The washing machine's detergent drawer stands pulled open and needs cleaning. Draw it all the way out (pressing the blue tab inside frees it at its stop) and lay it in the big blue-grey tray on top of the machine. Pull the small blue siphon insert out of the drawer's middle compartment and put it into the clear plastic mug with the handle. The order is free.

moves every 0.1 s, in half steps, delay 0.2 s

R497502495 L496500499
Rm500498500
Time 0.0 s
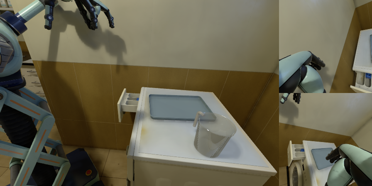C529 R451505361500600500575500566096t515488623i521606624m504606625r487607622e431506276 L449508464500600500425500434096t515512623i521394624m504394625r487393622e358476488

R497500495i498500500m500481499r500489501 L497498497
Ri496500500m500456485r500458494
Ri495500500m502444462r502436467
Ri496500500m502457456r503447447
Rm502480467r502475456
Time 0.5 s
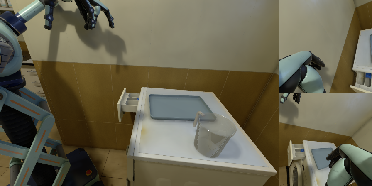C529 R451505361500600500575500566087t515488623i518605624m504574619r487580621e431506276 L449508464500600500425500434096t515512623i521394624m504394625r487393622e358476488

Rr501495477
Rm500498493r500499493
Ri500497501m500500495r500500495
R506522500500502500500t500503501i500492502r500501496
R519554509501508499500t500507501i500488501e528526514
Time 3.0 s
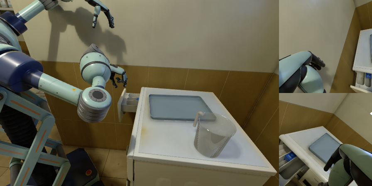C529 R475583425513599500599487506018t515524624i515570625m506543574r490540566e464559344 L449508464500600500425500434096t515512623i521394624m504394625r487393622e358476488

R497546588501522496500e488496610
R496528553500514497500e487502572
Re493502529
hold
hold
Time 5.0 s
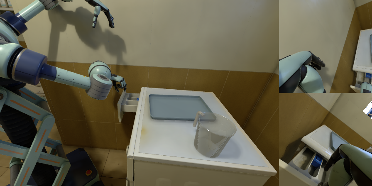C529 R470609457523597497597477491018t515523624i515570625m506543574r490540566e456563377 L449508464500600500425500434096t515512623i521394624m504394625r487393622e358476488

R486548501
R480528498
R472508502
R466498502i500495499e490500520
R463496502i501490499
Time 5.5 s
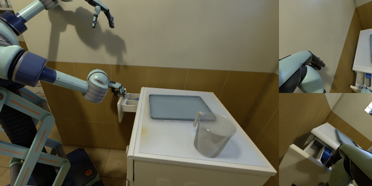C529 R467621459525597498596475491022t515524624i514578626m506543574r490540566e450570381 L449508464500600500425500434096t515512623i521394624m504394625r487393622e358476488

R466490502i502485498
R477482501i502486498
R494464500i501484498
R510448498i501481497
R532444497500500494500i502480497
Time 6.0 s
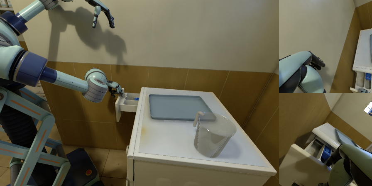C529 R463619460524597498597476491023t515523624i514579626m506543574r490540566e450569382 L450509464500600500425500434096t515512623i521394624m504394625r487393622e358476488

R552454496499500486500i502483496
R576480490499500477500i500499500e516474500
R590506489497500473500i499508502
R586524491499500477500i499510502
R570534490498500485500
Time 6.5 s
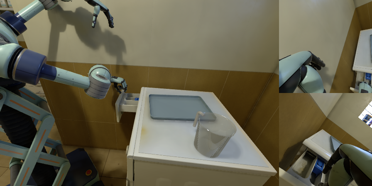C529 R476611459535594497593465492014t515523624i516561623m506543574r490540566e454564380 L449508464500600500425500434096t515512623i521394624m504394625r487393622e358476488

R549540490500500492500
R534538492
R517524493
R505508497
hold
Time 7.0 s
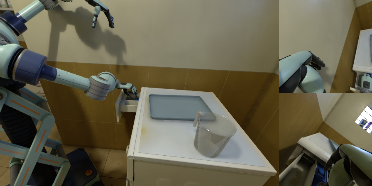C529 R492621457544590496589456492018t515523624i515569625m506543574r490540566e454566379 L449508464500600500425500434096t515512623i521394624m504394625r487393622e358476488

R497498497
R497500497
R505508497
R513518498
R510524498
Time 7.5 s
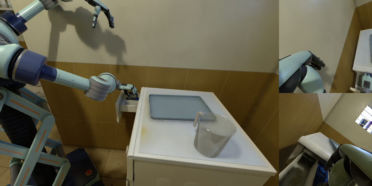C529 R493622457544590496589456492018t515523624i515570625m506543574r490540566e453566379 L449508464500600500425500434096t515512623i521394624m504394625r487393622e358476488

R504522498
R500522497
R498520496i499500501e486504522
R498514496
hold
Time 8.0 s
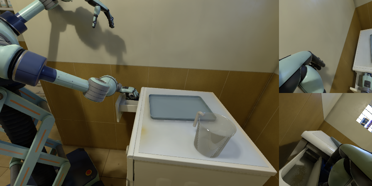C529 R495628457544590496589456492019t515523624i515571625m506543574r490540566e452568380 L449508464500600500425500434096t515512623i521394624m504394625r487393622e358476488

Ri500499500
hold
hold
R500498497
R500492497i500497500
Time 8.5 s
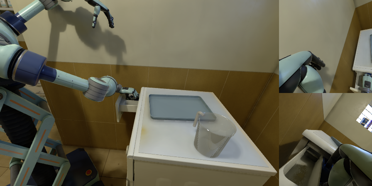C529 R495628457545589497589455492019t515523624i515571626m506543574r490540566e452568380 L449508464500600500425500434096t515512623i521394624m504394625r487393622e358476488

Rt500504501i500494500
Ri500494500
Rt500504500i500493499
Rt500506500i501492500
Rt500506500i501492500
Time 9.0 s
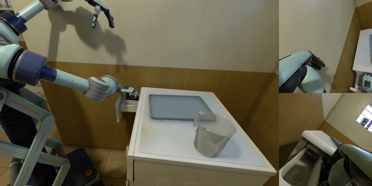C529 R495627457544590496589456492014t515526625i515568626m506543574r490540566e452567380 L449508464500600500425500434096t515512623i521394624m504394625r487393622e358476488

Rt500505500i500498500
Rt500505500i500499499
Rt500505500
Rt500505500
Rt500501499i500496499
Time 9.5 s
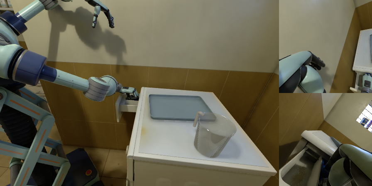C529 R495627457544590496589456492006t515533625i515565626m506544575r490540566e452567380 L449508464500600500425500434096t515512623i521394624m504394625r487393622e358476488

Rt501514494i503481494m500500498r500500499
Rt503528487i506468486m500500497r500500497
Rt505537481i508461480m500500497
R496496499m500500497r500500497
R493492499t505534482m500500497r500500497
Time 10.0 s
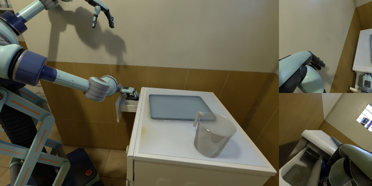C529 R495628457544590496590456492000t515538623i515562625m506544572r490540564e452567380 L449508464500600500425500434096t515512623i521394624m504394625r487393622e358476488

R487488499m500500497
R480488501m500500497r500500497
R476488503
R475488504m500500497r500501497
R478488504
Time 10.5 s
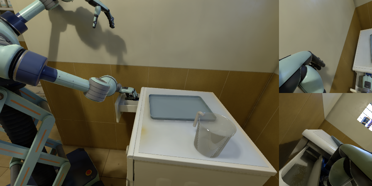C529 R493628457543590496590457492000t515538623i516562625m506544568r490540560e452568380 L450509464500600500425500434096t515512623i521394624m504394625r487393622e358476488

R480488501m500500497r500501498
R482490500t503527487i505472487
R486490498t501510497i502490497m500500501r500500501
R490490499t499500500i500501500
Rt499500500
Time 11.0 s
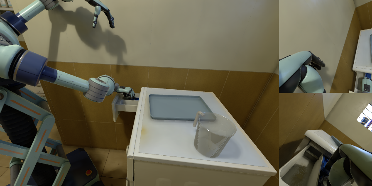C529 R489627458543590496590457492001t516537624i516562625m506544565r490541557e451569380 L450509464500600500425500434096t515512623i521394624m504394625r487393622e358476488

Rt500501499
Rt501501499i500500499
Rt501499499i500501499
Rt500493500i499505500m500500502r500499502
Rt500491500i499506500m500501503r500499505
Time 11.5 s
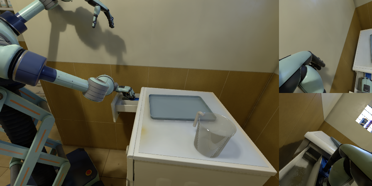C529 R488626458544590497589456492005t515534624i516565625m506544567r490541559e451568381 L449508464500600500425500434096t515512623i521394624m504394625r487393622e358476488

Rt500493500m500501504r500499506
R498500496500500503500t500497500i500504500m500501503
R501498496502500515500m500500502r500500503
R504496496503500530500m500500502
R507494495504500538500
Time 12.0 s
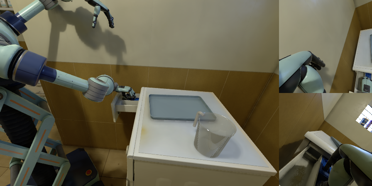C529 R488626458540592497591460492017t515526624i515572625m506545571r490540565e452568380 L449508464500600500425500434096t515512623i521394624m504394625r487393622e358476488

R504496496504500538500i500499501m500500502
R504496496504500538500i499498501
R503496497503500535500m500499501e507484507
R503498497503500524500m500499501
Ri500498500
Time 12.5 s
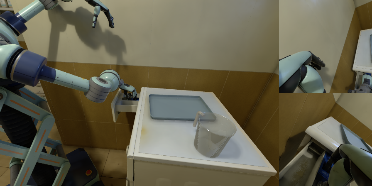C529 R489626458508600499599492491017t515526624i515571626m506544573r490540566e456565375 L449508464500600500425500434096t515512623i521394624m504394625r487393622e358476488

R497500497
Ri500498499
hold
Ri500499499
hold
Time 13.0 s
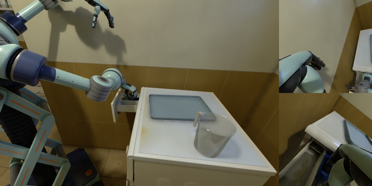C529 R489625458504600500600496491015t515526624i515569625m506544574r490540566e456564375 L449508464500600500425500434096t515512623i521394624m504394625r487393622e358476488

hold
R494502500500500503500
R495504503i500500501
Rt500503501i500497501
hold
Rt500504500i501495500
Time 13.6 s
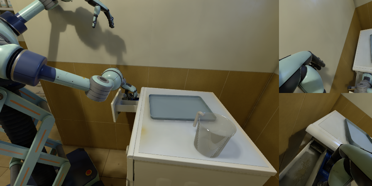C529 R488626458503600500600498491014t515526624i515568625m506544574r490540566e456564376 L449508464500600500425500434096t515512623i521394624m504394625r487393622e358476488

Rt500505500i501494500
Rt500506500i501494500
Ri499500500
Rt500505500
Rt500505499i500501499
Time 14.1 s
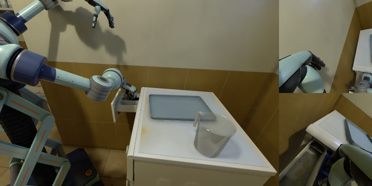C529 R489626458503600500600497491005t515533625i516563626m506544574r490540566e456564376 L449508464500600500425500434096t515512623i521394624m504394625r487393622e358476488

Rt500505500
Rt500505500
Rt500506498i501492498
Rt502520491i504478492m500500498r500500498
Rt504532482i506466484m500500497r500500497
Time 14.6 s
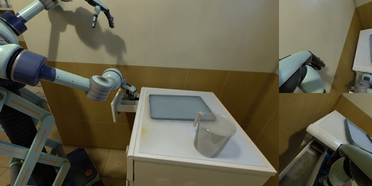C529 R488626458503600500600497491001t516538625i515565625m506544574r490540566e456564376 L449508464500600500425500434096t515512623i521394624m504394625r487393622e358476488

Rt504535480i506464481m500500497
R499496499t504533481i505466482m500500497r500500497
R499494499500500500500t504532482i506466482m500500497r500500497
R501486499500500503500m500500497
R501478499502500507500i506467483m500500497r500500497
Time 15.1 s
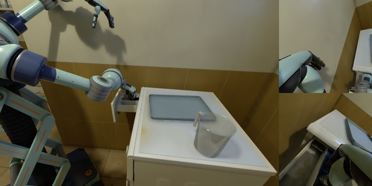C529 R488627458502600500600498491000t516541623i516561624m507544570r490540561e456565376 L449508464500600500425500434096t515512623i521394624m504394625r487393622e358476488

R503470497502500507500
R503468497502500507500t505532482m500500497r500501497
R503468497502500507500
R503466497502500507500
R501466499i507466482m500501498r500501499
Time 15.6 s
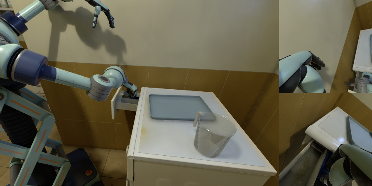C529 R489623458493600501599507491000t515541623i516562625m507544565r490541557e457563375 L449508464500600500425500434096t515512623i521394624m504394625r487393622e358476488

R498474496
R498484496
R497488497t505531483m500500499r500501499
R496498496500500492500
R494508498499500486500
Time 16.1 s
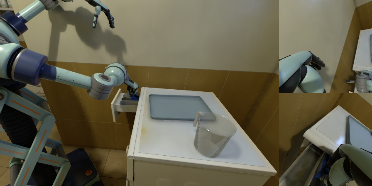C529 R489619458489599501599511491000t515541623i516562625m507545563r490542556e458561374 L450509464500600500425500434096t515512623i521394624m504394625r487393622e358476488

R493514496499500486500
R493520496499500486500t504524488i505473488
R494514498t501508497i501491498
Rt500499500i500502501
hold
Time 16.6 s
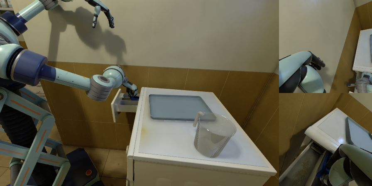C529 R489623459497600501600503491000t516541623i516560624m507545563r490543556e457564375 L449508464500600500425500434096t515512623i521394624m504394625r487393622e358476488

Rt500499500i500503501
Ri500502500
Rt500498500i500504500
Rt500491500i499509500m500499503r500499503
Rt500487501i499512501m500499506r500498506
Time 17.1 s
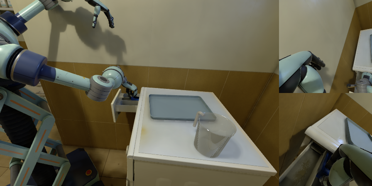C529 R489623458498600501600502491000t515538623i516562624m507545563r490543556e457564375 L449508464500600500425500434096t515512623i521394624m504394625r487393622e358476488

Rt500490501i499513501r500497507
R498500496500500497500i499512501m500500506r500499506
R496506496498500487500t500498500i499507500m499500506r500500504
R493512496496500478500r500500503
R493510499498500482500r500500502
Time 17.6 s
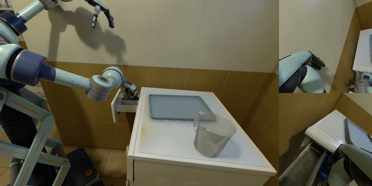C529 R489624458502600500600498491018t515527624i515575625m507543571r490540564e456564375 L449508464500600500425500434096t515512623i521394624m504394625r487393622e358476488

R496504499500500492500i500501500m500500501
Ri500500501
Ri500499501
Ri500498501
Ri500497500
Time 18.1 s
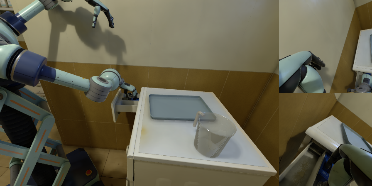C529 R488625458511599500599489491019t515526624i515576626m506543574r490540566e455565376 L449508464500600500425500434096t515512623i521394624m504394625r487393622e358476488

Ri500497500
Ri500496500
Ri500497500
Rt500503501i500494500
Rt500503500i500493499
Rt500504500i500493499
Rt500505500i500493500
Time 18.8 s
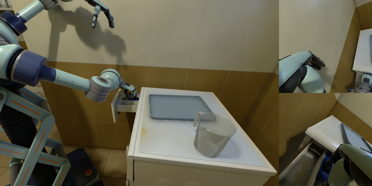C529 R488625458511599500599489491014t515528625i515570626m506543574r490540566e455565376 L449508464500600500425500434096t515512623i521394624m504394625r487393622e358476488

hold
Rt500503500i501496500
Rt500504500i500498500
Rt500505500
hold
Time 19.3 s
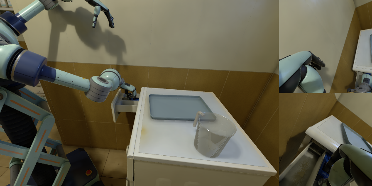C529 R488625458511599499599489491006t515533625i515565626m506543574r490540566e455565376 L449508464500600500425500434096t515512623i521394624m504394625r487393622e358476488

Rt500505500
Rt500501499i501497499
Rt500505498i501492498r500500499
Rt501508497i502488497m500500497r500500497
Rt501511496i502486496
Rm500500497r500500497
Rm500500497r500500497
